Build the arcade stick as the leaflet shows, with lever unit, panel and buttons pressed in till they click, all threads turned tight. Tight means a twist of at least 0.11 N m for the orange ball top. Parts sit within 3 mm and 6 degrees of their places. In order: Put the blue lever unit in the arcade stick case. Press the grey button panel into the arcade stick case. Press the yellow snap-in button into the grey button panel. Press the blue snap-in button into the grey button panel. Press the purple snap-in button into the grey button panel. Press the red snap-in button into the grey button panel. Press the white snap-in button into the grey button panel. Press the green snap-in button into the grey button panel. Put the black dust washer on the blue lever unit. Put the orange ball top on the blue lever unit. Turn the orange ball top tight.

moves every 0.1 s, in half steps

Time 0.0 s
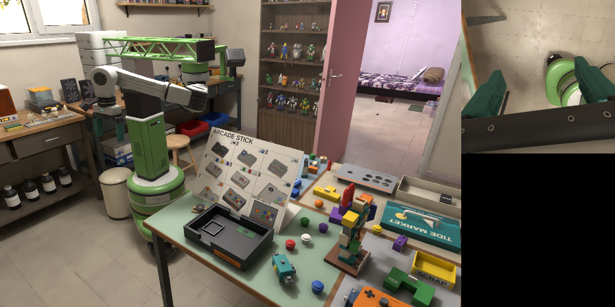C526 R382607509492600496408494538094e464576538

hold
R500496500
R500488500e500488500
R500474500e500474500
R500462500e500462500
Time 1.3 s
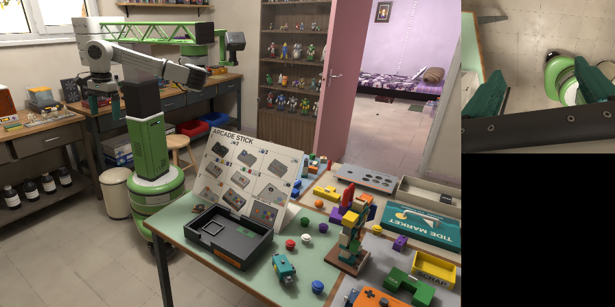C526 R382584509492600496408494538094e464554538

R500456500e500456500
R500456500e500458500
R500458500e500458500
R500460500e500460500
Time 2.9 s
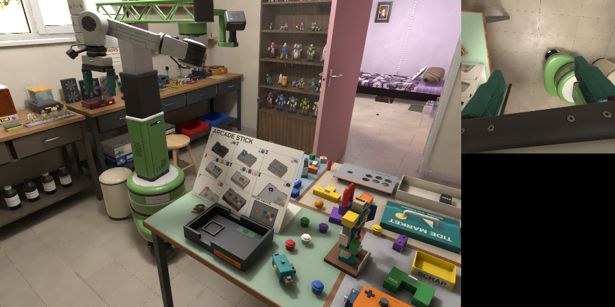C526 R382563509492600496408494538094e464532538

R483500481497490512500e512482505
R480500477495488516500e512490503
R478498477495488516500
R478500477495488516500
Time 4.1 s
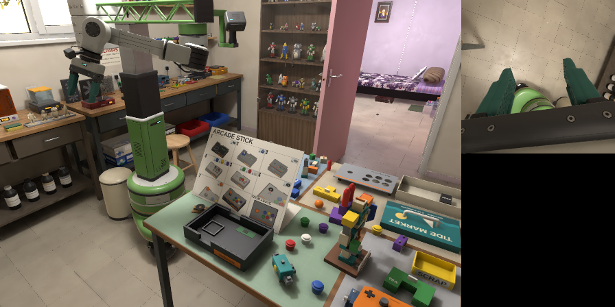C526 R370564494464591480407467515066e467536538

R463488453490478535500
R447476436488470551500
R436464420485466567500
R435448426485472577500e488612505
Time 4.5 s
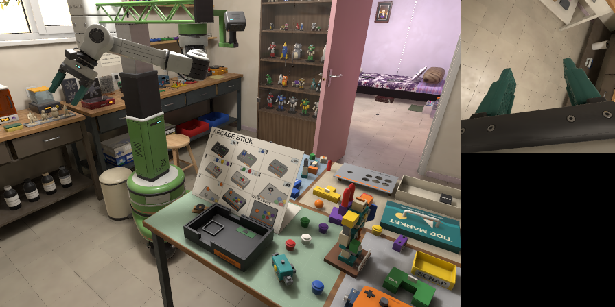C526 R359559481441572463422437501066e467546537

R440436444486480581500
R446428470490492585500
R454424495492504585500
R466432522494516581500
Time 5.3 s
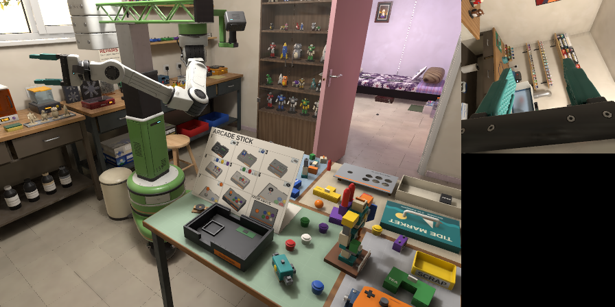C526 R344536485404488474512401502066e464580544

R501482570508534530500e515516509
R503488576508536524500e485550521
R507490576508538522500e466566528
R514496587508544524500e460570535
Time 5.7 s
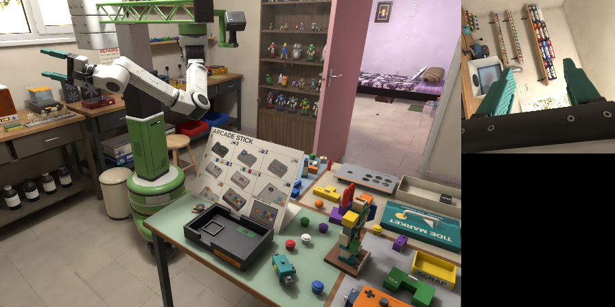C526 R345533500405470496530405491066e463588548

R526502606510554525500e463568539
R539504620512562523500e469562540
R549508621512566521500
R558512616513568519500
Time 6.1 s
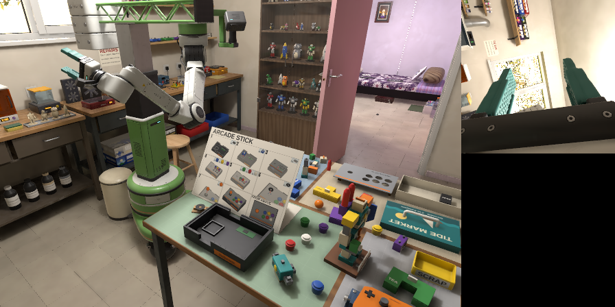C526 R352534522416454529537412469066e457601556

R568516609513570519500
R579514601515572517500
R589514592515574517500
R602510577518576521500
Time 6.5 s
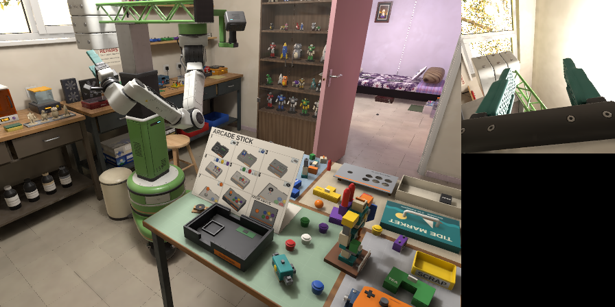C526 R368537543445440558526422443066e456609562

R612504556522576529500e478532532
R620498526528572534500e472532534
R620494492537566541500
R592494475533548536500
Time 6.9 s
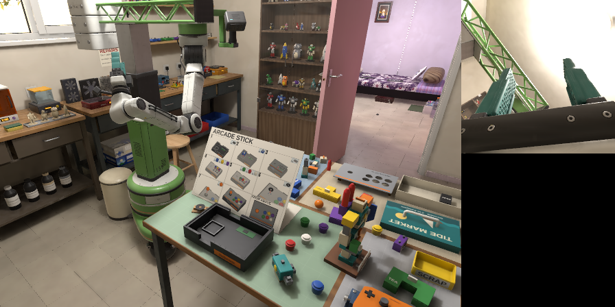C526 R392536548491420559508441420066e452615570

R547498483518524521500
hold
hold
R500500502
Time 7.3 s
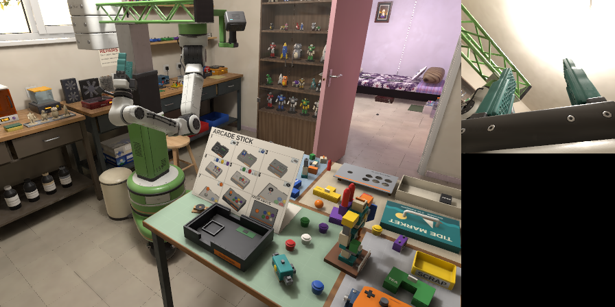C526 R398536546504415553504448415066e450617571

R506500496502504504500
R531496460525514518500
R558498420551522535500
R563508393565522541500
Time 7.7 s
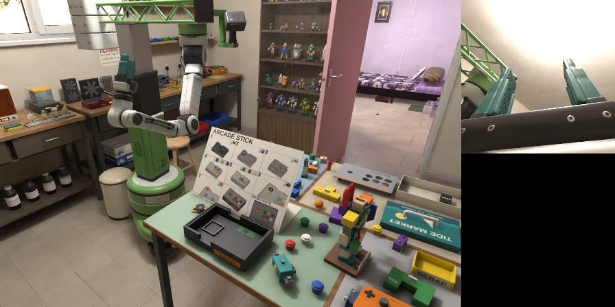C526 R404536538519409536502463407066e447618573

R554520382571520543500
R540534379573520541500
R528548382575520541500
R512558389577520539500
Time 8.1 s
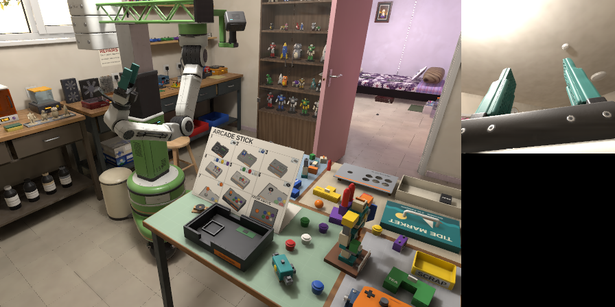C526 R413542514547413485492513401066e440621579

R497564396577522539500
R479566405575526537500
R464564414573530537500
R445554426571538535500
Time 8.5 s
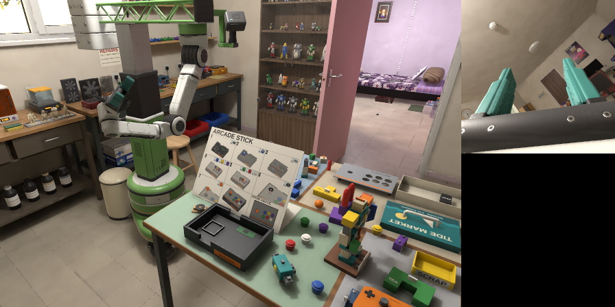C526 R410555494559449438467555423066e429620582

R427538435567544535500
R414512448559552536500
R407482458551560537500
R418448468535564540500
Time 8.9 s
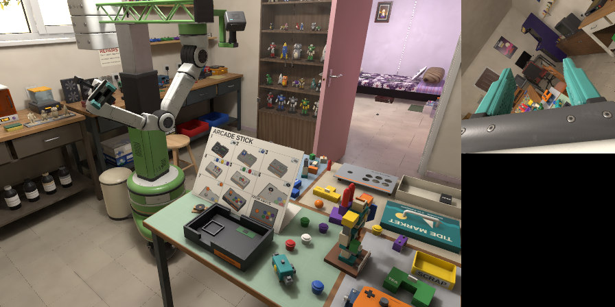C526 R394559482538494408432566468066e416614583

R440422470519564543500
R485424459497560540500
R521444450480548531500
R516494449474518504500
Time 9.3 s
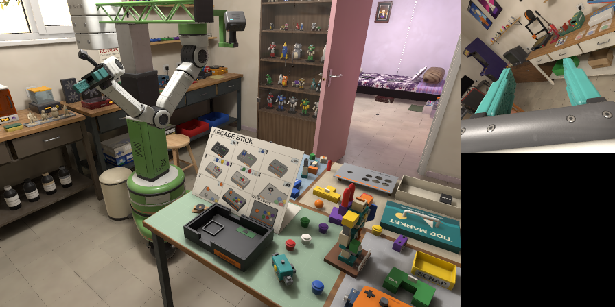C526 R388546473498501400411546502066e414610578

R479532457476488474500
R432532471491474457500
R411500484509472455500
R416462498527472460500
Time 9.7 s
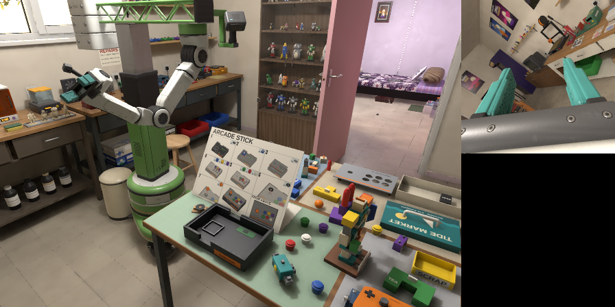C526 R378549467510494401426566489066e411606576

R439448510542470465500
R482458525556468476500
R521488541570468491500
R546522555579472506500
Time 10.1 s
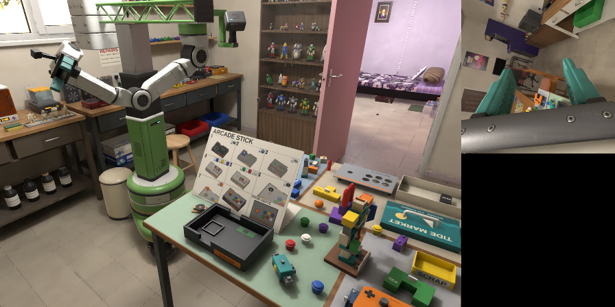C526 R373542471533527409440580502066e393582571

R551546567580476518500
R547562575578480531500e465434509
R538568582575482539500e456434525
R524564587571484545500e452428533
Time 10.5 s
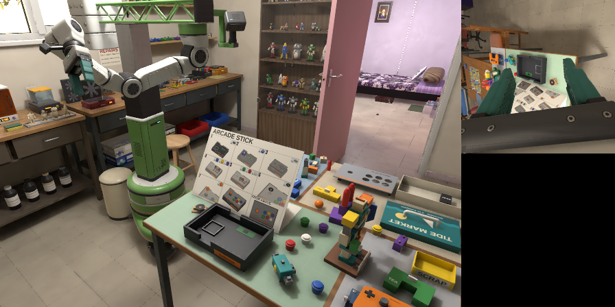C526 R382554486533575443424557532066e385567574

R512558589568486549500e453420539
R504542582560486550500e461414537
R495526571549488545500e466404536
R494512551534492532500e478424526
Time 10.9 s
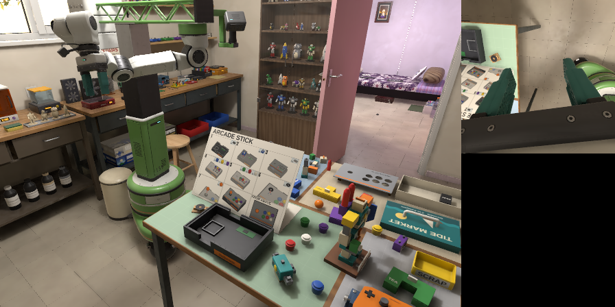C526 R383562503506598483409512540066e376550582

R496506532522496521500
R500502522513496515500e495462508
R499500516511496513500e495460512
R499498512507498508500
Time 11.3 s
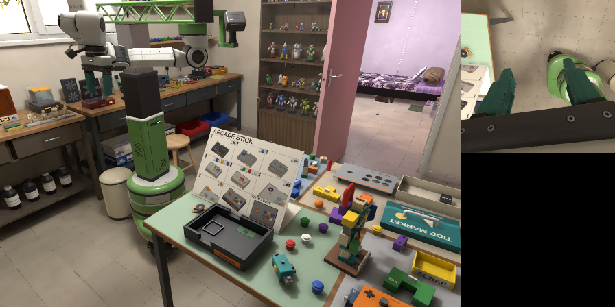C526 R382563508493600495408495539066e374540585

hold
hold
hold
hold
B503498500
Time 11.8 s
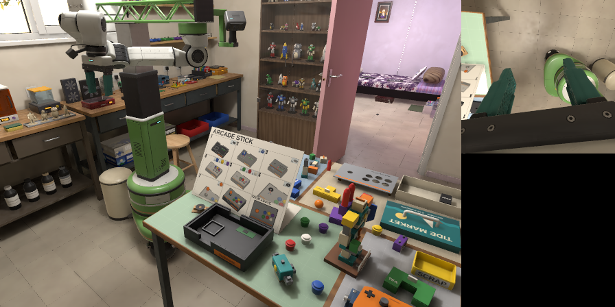C526 R382563509492600496408494538066e374539585

B508496500
B513493500
B518490500
B523487500
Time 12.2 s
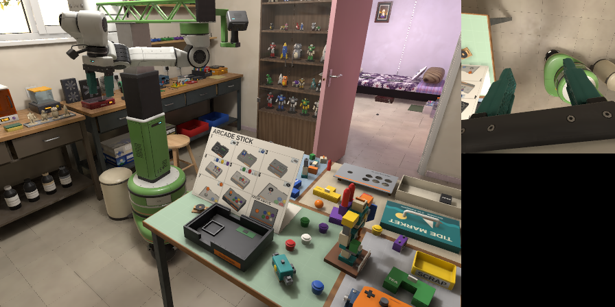C526 R385563504492600496408494538066e377539580

B527484500
B532482500
B536479500
B539477500
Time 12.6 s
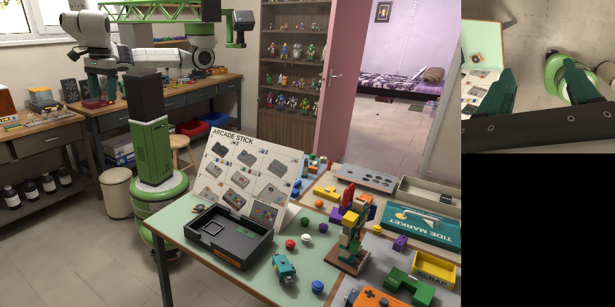C526 R393563490492600496408494538066e385539566

B542476500
B545475500
B546474500
B547473500
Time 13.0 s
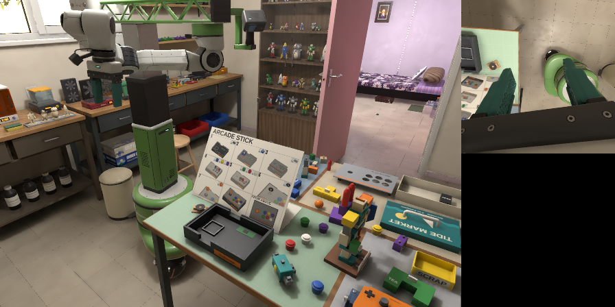C526 R404563471492600496408494538066e396539547

B547473500
B547474500
B546474500
B544475500
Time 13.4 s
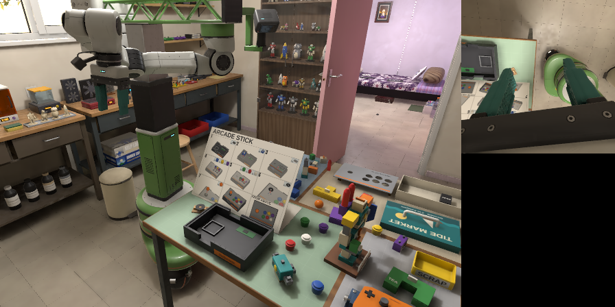C526 R416563450492600496408494538066e408539526

B542476500
B539478500
B536480500
B532482499
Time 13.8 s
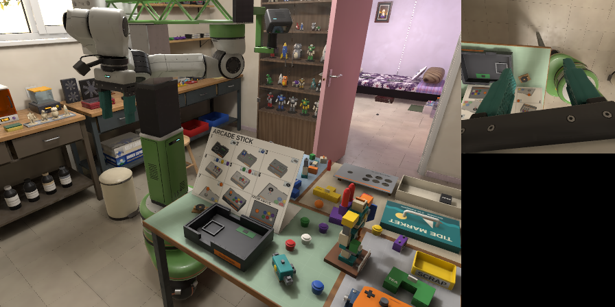C526 R426563433492600496408494538066e418539509

B527484500
B523487500
B518490500
B512493500
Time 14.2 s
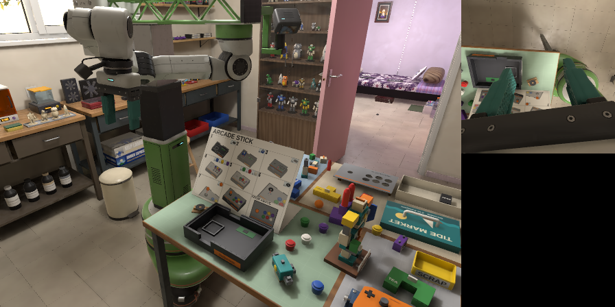C526 R432563423492600496408494538066e423539499

B507496500
hold
hold
hold
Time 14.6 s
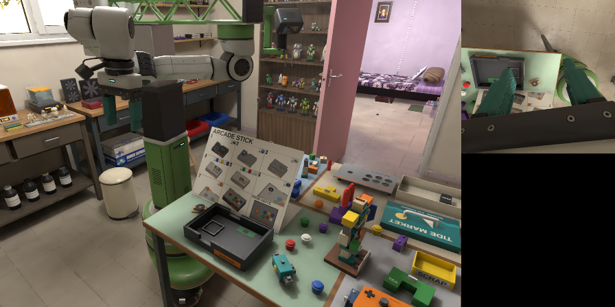C526 R432563421492600496408494538066e424539497

hold
R510500505500494502500e497492508
R525500514502488504500e495480512
R548500527504476506500e492462523
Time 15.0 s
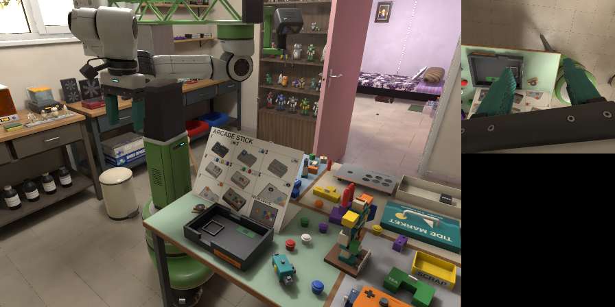C526 R435563422491599496406492534066e424537499

R567500537505466508500e492450527
R583502546507458510500e496436528
R594504551509454509500e504424524
R598502553511452509500e513418515
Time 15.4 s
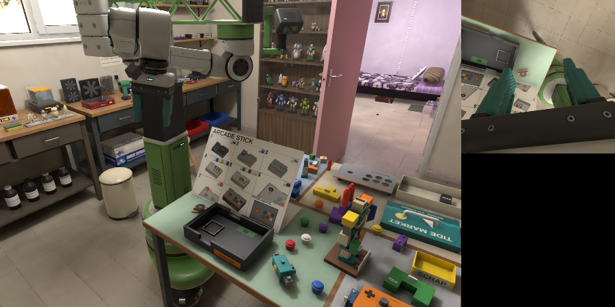C526 R451564431484599497401485507066e423525504

R596502555513452509500e516440501
R596504555513452509500
R598504555513452507500
R598504555515454507500
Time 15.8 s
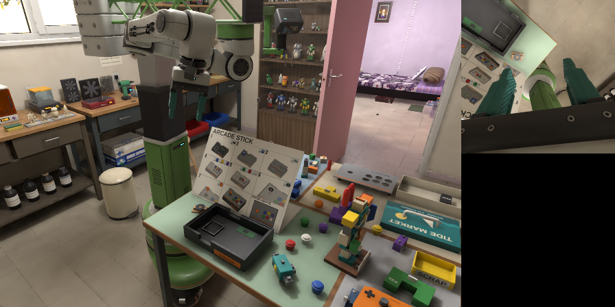C526 R471565443478598499407479472066e427516502

R594506557515456507500
R593510562514458505500
R591514566514462503500
R589518568514466501500
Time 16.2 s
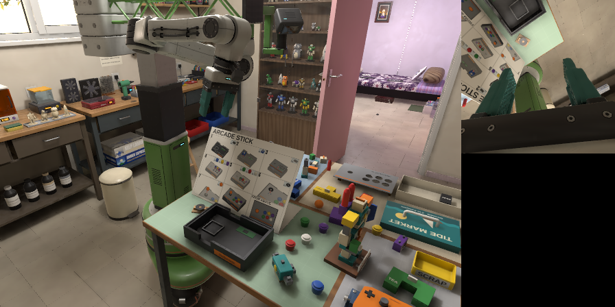C526 R490567455473596502420479443066e433514493

R585522570514468499500
R581524574512472497500
R578528579512476495500
R576530581512478495500
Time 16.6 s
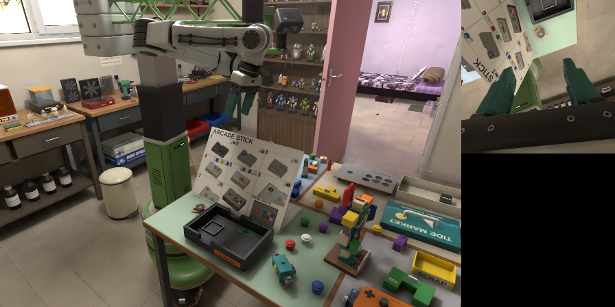C526 R507572471473596504434485427066e441515482

R574532581512478493500
R574532581512480493500
R572532581511480491500
R574532581511480491500
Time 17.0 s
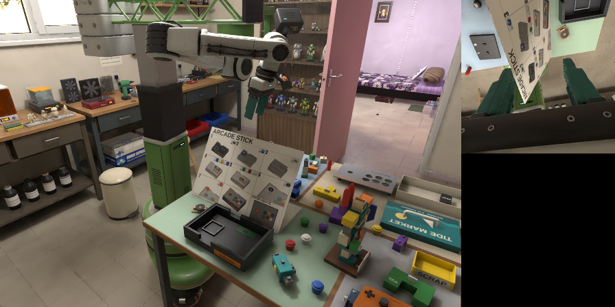C526 R522579487476597508445494416066e455517469

R574532581511480491500
R574534583510480493500
R574532583509480491500
R576532583509478491500
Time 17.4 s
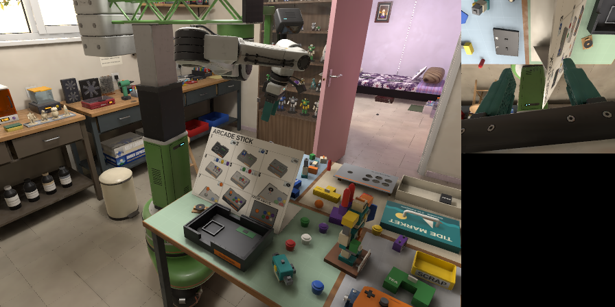C526 R537586504480597511458502409066e478520456

R576532581511478491500
R576532581509480491500
R574532581509480489500
R574532583509480489500
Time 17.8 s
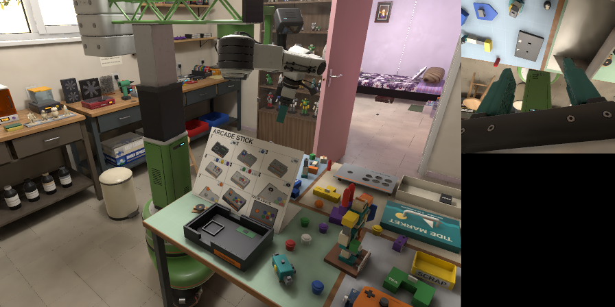C526 R552593521483597515473510404066e508525451

R574532583509480489500
R572532583509480489500
R570532585509480487500
R567532590507480481500
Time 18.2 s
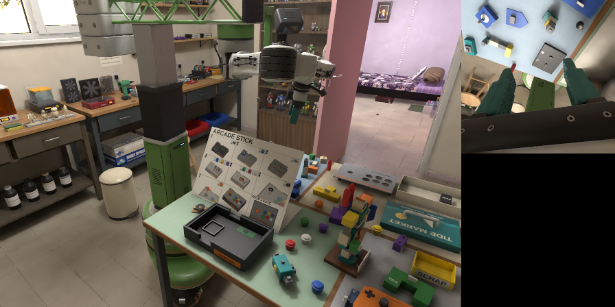C526 R567599539487597519489517402066e537531455

R561534594504480478500e616532546
R551534597502480472500
R541532601501480464500
R527530604497480456500
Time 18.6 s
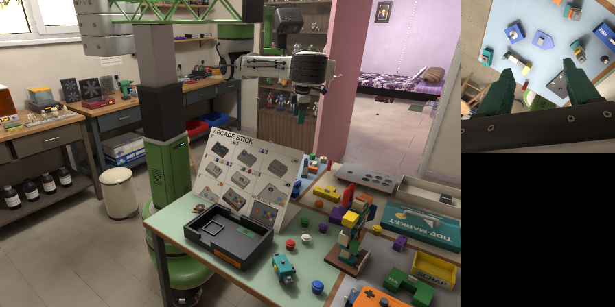C526 R578607559503598520507519402066e561536467

R517528605495482452500
R511526603492484450500
R505522600492486450500
R502514586495488456500
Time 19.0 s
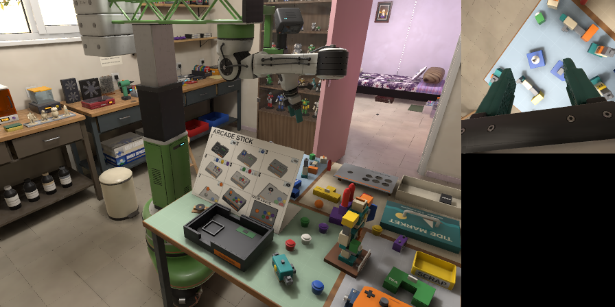C526 R580613580533593517524509403066e586536494

R501510566495492464500
R501506544496496474500
R500504528497496484500
R499502514
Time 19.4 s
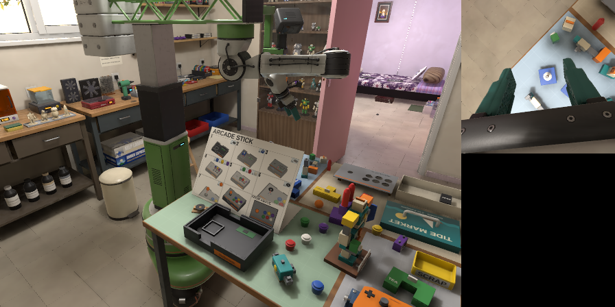C526 R580614590550585516529501404066e595540515

hold
hold
hold
R500522496
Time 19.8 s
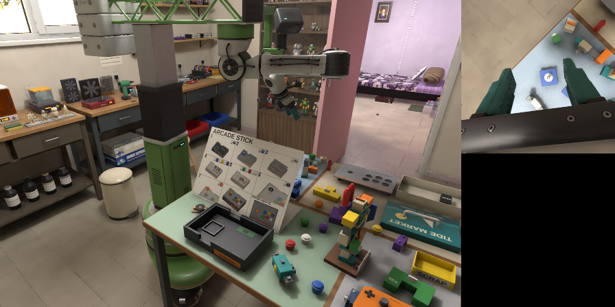C526 R580615591550585516530501405066e596541516

R500550496
R500580496
R500598498e497568512
R500602498e495568512
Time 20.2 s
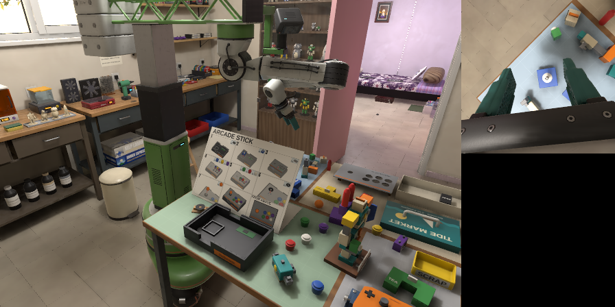C526 R580630590550585516530500404066e595552516

R500594500e493562513
R498574498
R498552500500500500500
R498526500
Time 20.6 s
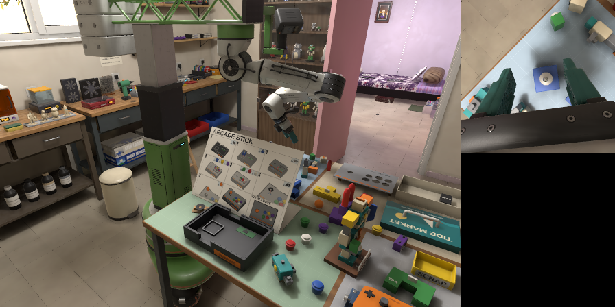C526 R580646590550585516530500404066e594563518

R500510500
hold
hold
hold
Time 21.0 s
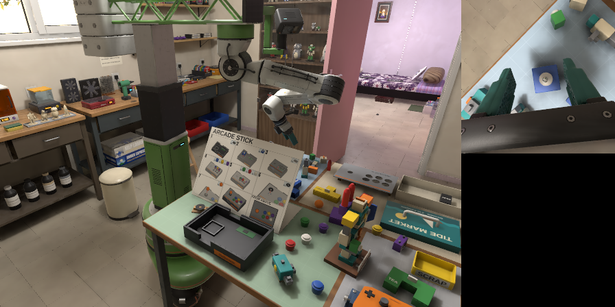C526 R580647590551585516530500404066e594564518

R498516496
R497536492
R497552490e492528503
R497558492
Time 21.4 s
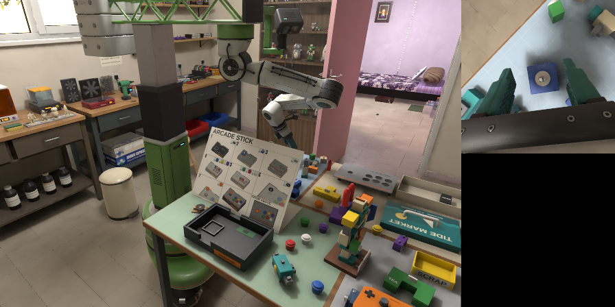C526 R580655589551585516529500404066e593567518

R498558494
R498554498
R498542500e495524508
R498530500
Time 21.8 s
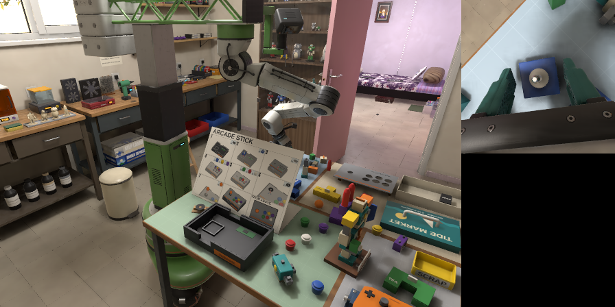C526 R580666588551585516530500404066e591574518

R500516500
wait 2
R500498500500500500460
R500498500500500500460
R500498500500500500460
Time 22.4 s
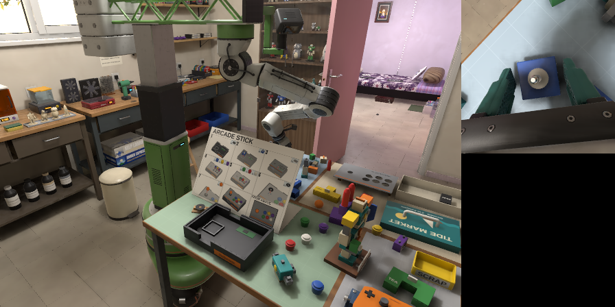C526 R580667588551585516530500404066e591575519

hold
R500500500500500500460
R500500500500500500460
R500500500500500500490
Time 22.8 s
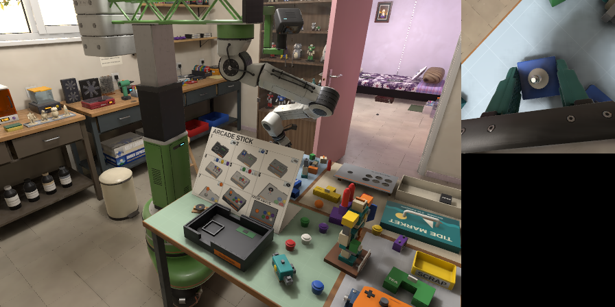C526 R580667588551585516530500404049e591575519

R500500500500500500490
R500500500500500500490
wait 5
R500488500
R500478500
R500470500500502500500
R504464496500504500500
